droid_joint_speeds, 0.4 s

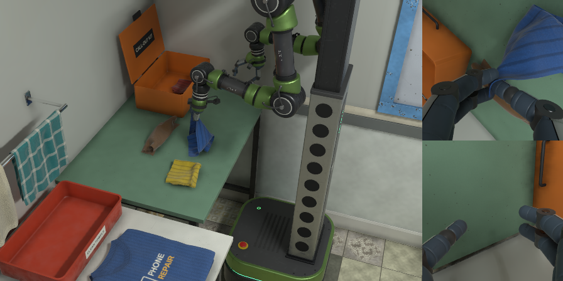R joints 10 -31 121 -2 -102 -11, 304 -253 133, 47 0 -88, 88 0 47, 60, tips 0 -39 145, 12 38 147, -12 38 147. L joints -9 -19 116 -8 -95 -55, 392 129 157, 34 -47 -81, -30 77 -57, 0, tips 0 6 142, 12 -2 146, -12 -4 143. Torso joints 799. Base. Camera -290 1824 1401, 27 -75 -60, -94 -34 1

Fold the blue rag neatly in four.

[0.01, 0.00, 0.00, -0.01, -0.01, -0.01, 0.53, 0.000, 0.000, 0.000, 0.000, 0.000, 0.000, 0.000, 0.000, 0.000, -0.21, -0.09, 0.24, 0.14, -0.06, 0.58, 1.00, 0.000, 0.000, 0.000, 0.000, 0.000, 0.000, 0.000, 0.000, 0.000, 0.000, 0.000, 0.000, 0.000]
